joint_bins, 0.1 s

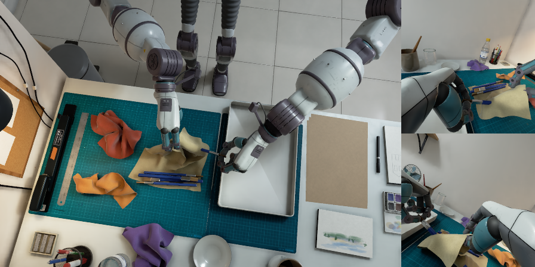R joints 28 22 -37 112 -14 -54 49, 689 -30 119, 47 13 -88, 88 4 47, 0, tips 22 51 151, 30 69 153, 6 67 153. L joints 54 49 -64 95 59 -26 51, 703 124 71, -3 -64 -77, -100 5 0, 0, tips 24 -47 133, 29 -66 136, 9 -56 79. Torso joints 529. Base. Camera 924 78 1038, -29 -3 -96, -14 99 1

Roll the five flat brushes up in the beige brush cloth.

128 128 128 128 128 128 128 1 128 128 128 128 128 128 128 128 128 128 129 128 128 130 129 126 0 128 128 128 128 128 128 128 128 128 128 128 128 128
